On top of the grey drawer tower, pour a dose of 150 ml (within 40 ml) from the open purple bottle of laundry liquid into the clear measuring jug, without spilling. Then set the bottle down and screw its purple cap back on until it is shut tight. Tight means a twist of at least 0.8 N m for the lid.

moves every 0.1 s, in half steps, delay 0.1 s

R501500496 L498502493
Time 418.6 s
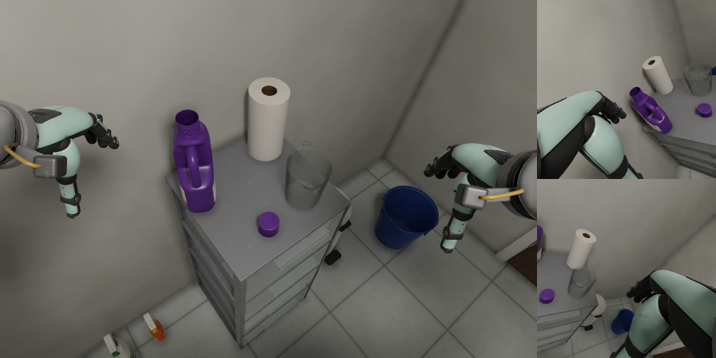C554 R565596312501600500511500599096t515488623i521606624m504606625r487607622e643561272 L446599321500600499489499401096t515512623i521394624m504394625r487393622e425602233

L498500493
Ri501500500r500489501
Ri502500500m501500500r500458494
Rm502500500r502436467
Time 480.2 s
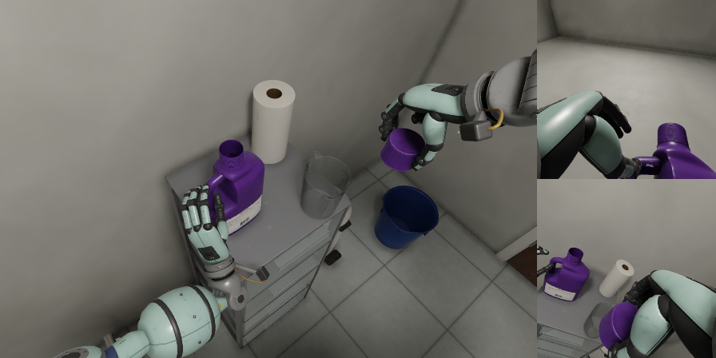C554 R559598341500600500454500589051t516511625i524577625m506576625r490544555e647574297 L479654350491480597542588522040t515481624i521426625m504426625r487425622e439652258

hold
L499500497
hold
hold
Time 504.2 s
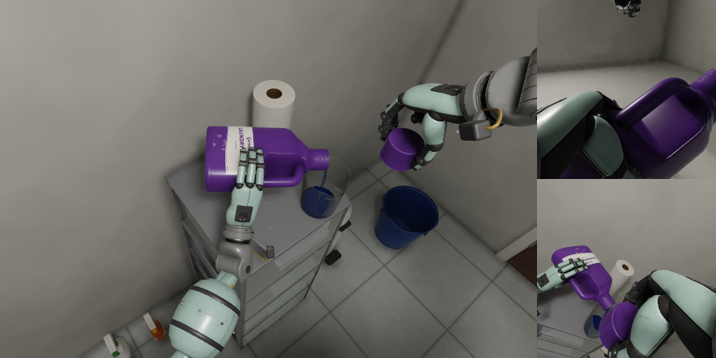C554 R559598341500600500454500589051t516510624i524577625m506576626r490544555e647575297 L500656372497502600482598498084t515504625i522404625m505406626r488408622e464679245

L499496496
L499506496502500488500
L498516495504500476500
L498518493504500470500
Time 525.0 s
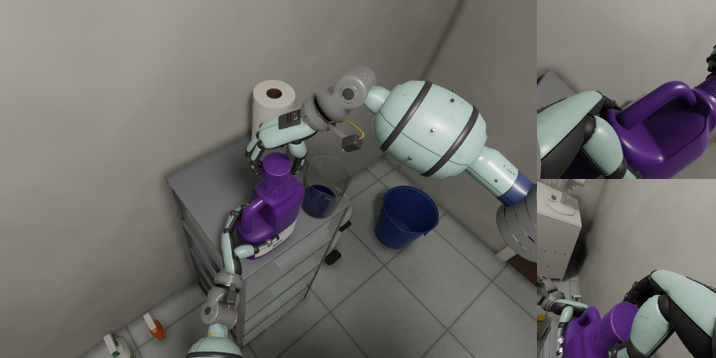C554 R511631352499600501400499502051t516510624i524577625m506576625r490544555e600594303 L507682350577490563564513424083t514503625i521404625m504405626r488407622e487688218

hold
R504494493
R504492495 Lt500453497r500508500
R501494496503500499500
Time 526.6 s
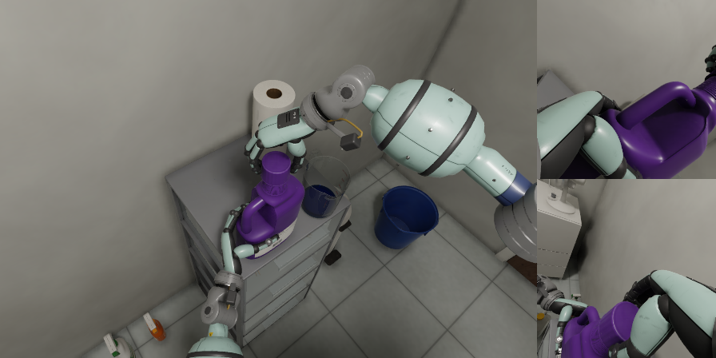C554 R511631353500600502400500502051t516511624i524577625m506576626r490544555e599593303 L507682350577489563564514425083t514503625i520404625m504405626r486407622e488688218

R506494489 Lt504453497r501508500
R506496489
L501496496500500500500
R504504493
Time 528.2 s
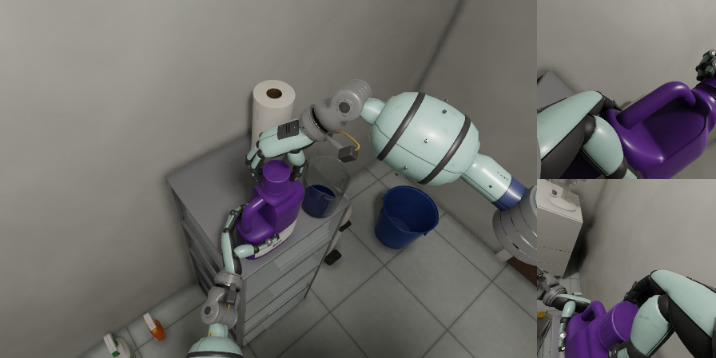C554 R511637353500600502400500502051t515511624i524577625m506576626r490544555e601597304 L507682350577489563564514425083t515503625i520404625m504406626r487407622e488688218

R503508492
R503508492 Lt506453497
R503510492
R503496492 L501494496
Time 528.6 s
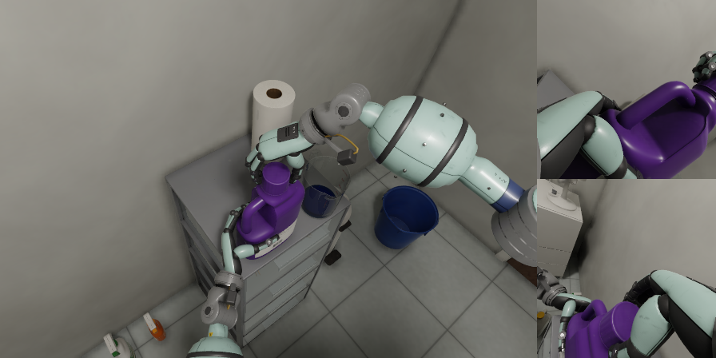C554 R511639353499600502400499502051t515511624i524577625m506576625r490544555e602599304 L507682350577489563564514425083t515503625i520404625m504406626r487407622e488688218

hold
hold
hold
hold
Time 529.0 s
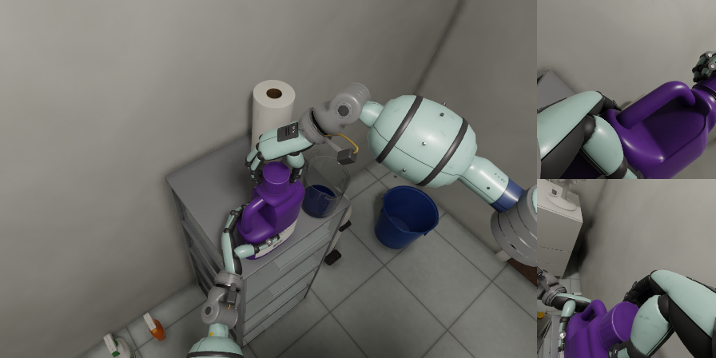C554 R511639353499600502400499502051t515511624i524577625m506576625r490544555e601599304 L507682350577489563564514425083t515503625i520404625m504406626r487407622e488688218

R503498491
hold
L499500496499500502500
R503500492 L499504496
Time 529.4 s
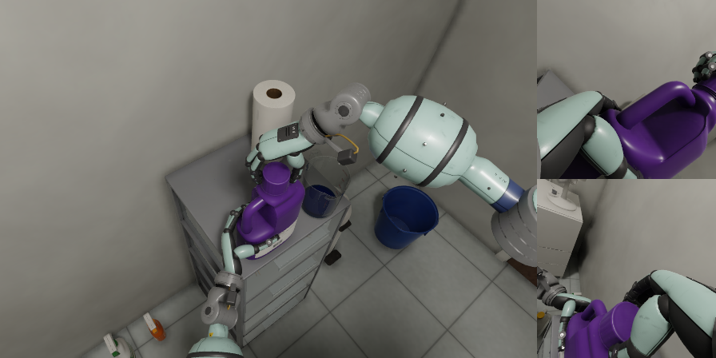C554 R511639353499600502400499502051t515511624i524577625m506576625r490544555e601599304 L507682350577489563564514425083t515503625i520404625m504406626r487407622e488688218

hold
hold
Rt502513499
hold
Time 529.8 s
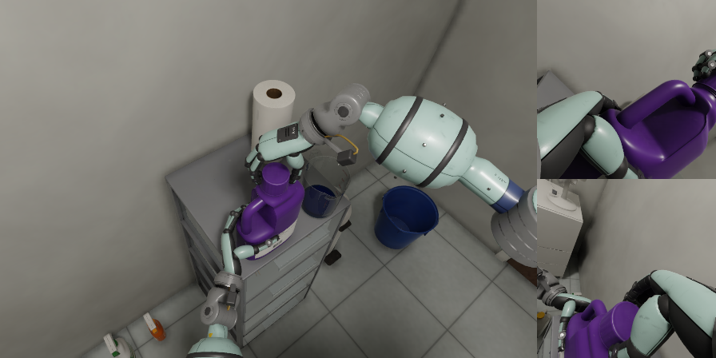C554 R511639352499600502400499502051t515511624i524578625m506576625r490544555e601599304 L507683350577490563564515425083t517503625i521404625m504406626r487408622e488688218

R504500495501510498500t502520498i499490499m500490498r500499501
R503500497501540498500t503535493i498482497m500483495r500499502
R503500497500568500500t505547485i497476494m500477492
R503500497499582502500i497475494m499476492r500500501 Lt502454497
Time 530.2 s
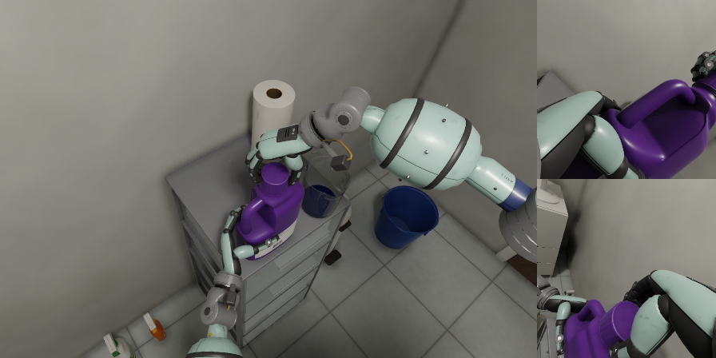C554 R511639353500600502404499528049t515513624i524577625m506576625r490543557e606595305 L507683350577490563564515425083t518503625i521404625m504406626r487408622e488688218

R501500496501582503500t505547484i497474493m499475491r500500499
R499498496502582501500i497473493
R499498496499582502500m500475491
R499500496499582502500 L501500496500500500500
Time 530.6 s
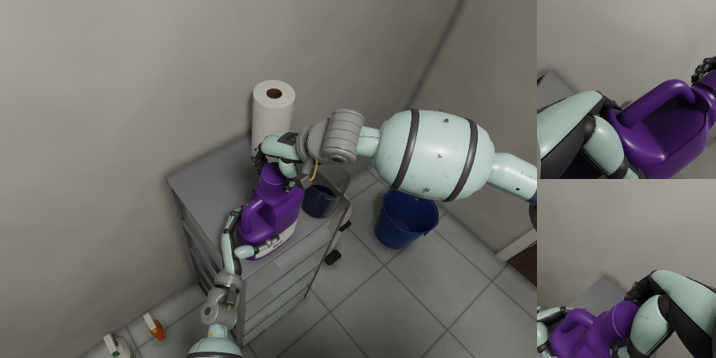C554 R511639353500600502438499578049t516513625i523577625m505576625r490543556e605584302 L507683350577490563564514424083t518503625i521404625m504406626r487408622e488688218

R500500494501582503500
R498500493501584503500 Lt500454497
R498500495501580503500
R498500495502554501500
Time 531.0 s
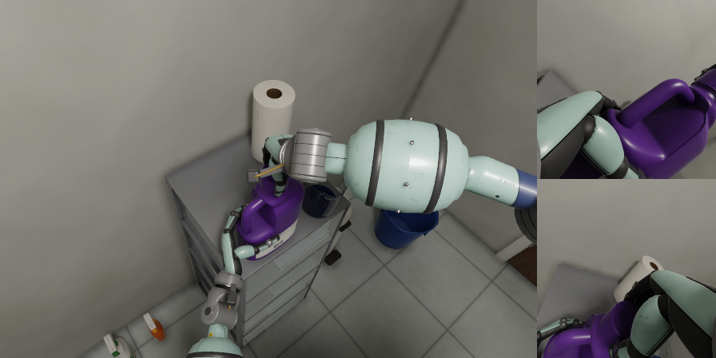C554 R512640353500600502493498600049t515513625i523577625m506576625r490543556e592580297 L508683350577491563564515424083t518503625i521404625m504406626r487408622e487688218

R499500496502524501500
hold
Lt498454497
Rt505543487i498477494m500478492e504546514
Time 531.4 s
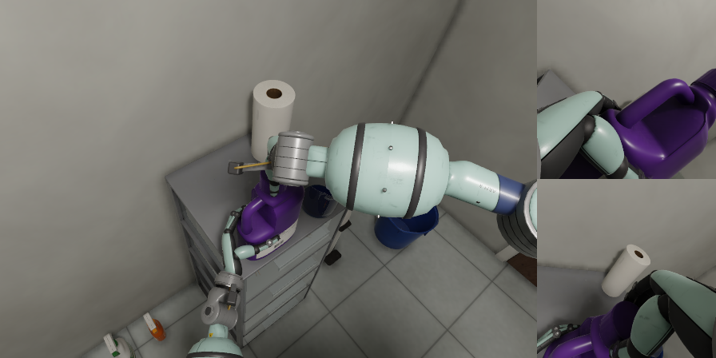C554 R512640353500600502503498600049t515513624i523577625m506576625r490543556e589581296 L508683350577490563564514424083t518503625i521404625m504406626r487408622e487688218

Rt502521497i499489498m500490497
Rt500499500i500501500m500500501 L497500497
Rm500501500
R498500493i500501500
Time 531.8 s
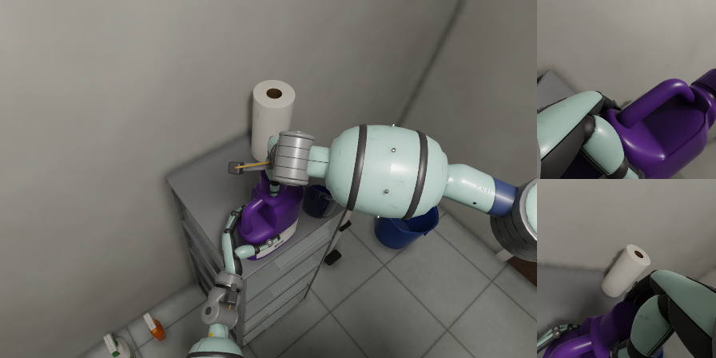C554 R512640353500600502503498600053t515510624i524579625m505577626r490543556e590585298 L508683350577490563564514424083t518503625i521404625m504406626r487408622e488688218

R498500493t501500500m500500499
Rt500499500i500501500m500501500 Lt497454497r501508500
Rt500495500i500505500m500505500r500499502
Rt500494500i500510500m501509500r500499505
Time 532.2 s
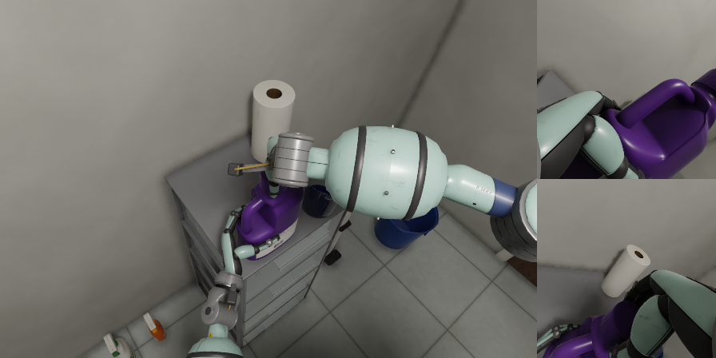C554 R512640353500600503503497600057t515509624i524581625m505580626r490542556e590585298 L508683350577490563564514425083t518503625i521404625m504406626r487408622e488688218

Rt500494500i500512500m501513500r500498506
Rt500498500i500506500m501508500r500498506
Ri500501500m500502500r500499505 Lt496454497
R501498496500498500500i500497500
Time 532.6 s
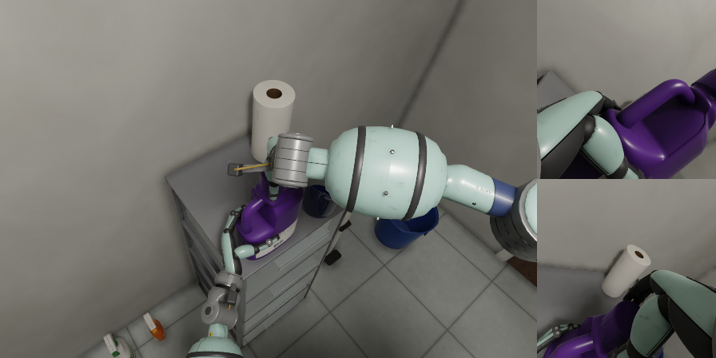C554 R511640353500600503503497600072t515504624i524590626m506590626r490540564e590585298 L508683350577490563564514425083t517503625i521404625m504406626r487408622e487688218

R499498496498472499500t500501500i500498500r500500502e526530515
R499500496499436497500e559556531
R503502497501414498500r500500501
R505500498501408498500
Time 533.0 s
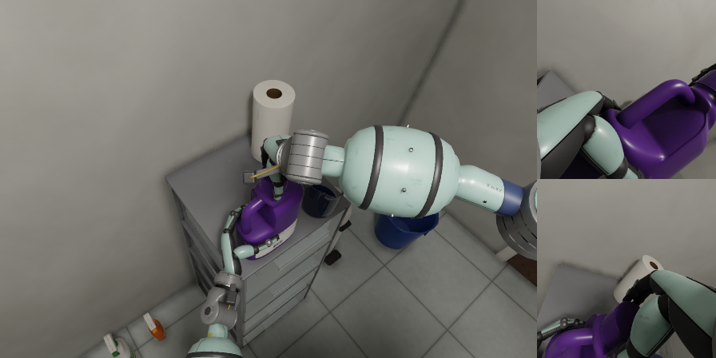C554 R511640353500600502464498593069t515505624i524589626m506589626r490540566e600591303 L507683350577490563564514425083t517503625i521404625m504406626r487408622e487688218

R501498496500414500500e542528514
R499498496500422500500
R499498496501426498500e509530503
R500500494501428498500
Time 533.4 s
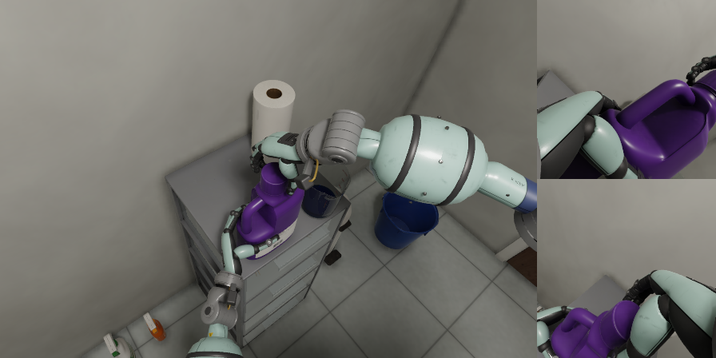C554 R512640353500600502421499561069t515505624i524589626m506589626r490540566e607594305 L507683350577490563564514425083t517503625i521404625m504406626r487408622e487688218

R502498494501430498500
R503500492501432498500
R501500492501436498500 Lt496455497i500534498
R501500492499438497500
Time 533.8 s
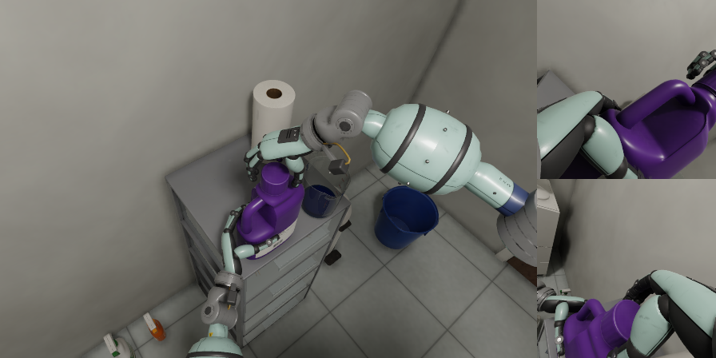C554 R512640353500600502400500509069t515505624i524589626m506589626r490540566e602602304 L507683350577490563564514425083t516503625i521404625m504406626r487408622e487688218

R501500490501452498500e422498480
R498500487e450492487
R499496491502496501500e470494490
hold
